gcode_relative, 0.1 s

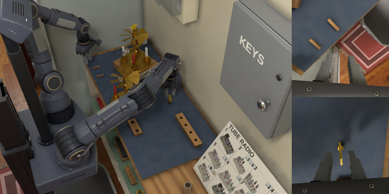R 612 8 81, 0 0 -100, 100 0 0, 28. L 295 381 137, -1 0 -100, -76 -65 1, 27. Base. Camera 34 -1103 1386, 26 64 -73, 92 -40 -3

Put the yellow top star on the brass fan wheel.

T1 G91 G1 X-0.3 Y-0.1 Z-10.7
